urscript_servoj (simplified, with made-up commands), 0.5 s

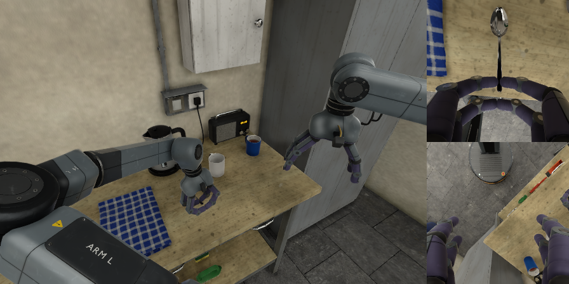R joints 120 19 -88 97 120 -98 -9, 528 83 338, 0 0 -100, 0 100 0, 151, tips 22 -87 176, 22 87 176, -22 87 176, -22 -87 176. L joints 5 118 -24 110 -60 63 -32, 478 433 94, 3 -12 -99, 80 -59 9, 2, tips 22 12 156, 22 -9 156, -22 -9 155, -22 7 155. Torso joints 650. Camera 3 223 748, 78 26 -57, 31 -95 -2
right: servoj([2.0873, 0.3234, -1.5304, 1.6918, 2.0861, -1.7051, -0.1557])
right: rq_move(0)
right: set_thumb([0.022, -0.087, 0.176])
right: set_index([0.022, 0.087, 0.176])
right: set_middle([-0.022, 0.087, 0.176])
right: set_ring([-0.022, -0.087, 0.176])
left: servoj([0.0895, 2.0599, -0.4222, 1.9131, -1.0510, 1.1006, -0.5665])
left: rq_move(252)
left: set_thumb([0.022, 0.012, 0.156])
left: set_index([0.022, -0.009, 0.156])
left: set_middle([-0.022, -0.009, 0.155])
left: set_ring([-0.022, 0.007, 0.155])
set_torso([0.650])

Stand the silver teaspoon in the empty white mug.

right: servoj([2.0879, 0.3225, -1.5304, 1.6916, 2.0855, -1.7053, -0.1551])
left: servoj([0.1650, 2.0227, -0.4042, 1.7618, -0.8051, 1.2151, -0.4938])
left: rq_move(255)
left: set_thumb([0.022, 0.009, 0.154])
left: set_index([0.022, -0.003, 0.153])
left: set_middle([-0.022, -0.006, 0.153])
left: set_ring([-0.022, 0.004, 0.153])
